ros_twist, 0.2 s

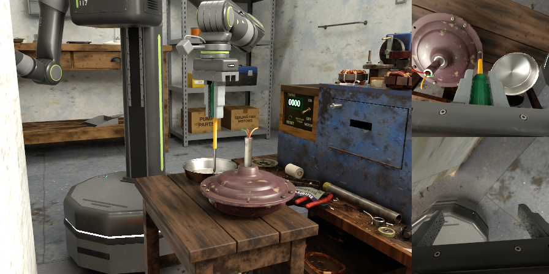R 424 -234 624, 0 0 -100, 0 -100 0, 110. L 430 520 658, -1 0 -100, -52 -85 1, 20. Camera 1217 816 778, -91 -36 -21, -37 93 0

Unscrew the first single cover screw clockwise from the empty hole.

right_twist: {linear: {x: 0.000, y: 0.000, z: 0.000}, angular: {x: 0.00, y: 0.00, z: 0.00}}
right_gripper: {position: 0.110}
left_twist: {linear: {x: 0.001, y: -0.003, z: 0.000}, angular: {x: 0.02, y: 0.02, z: 1.17}}
left_gripper: {position: 0.000}
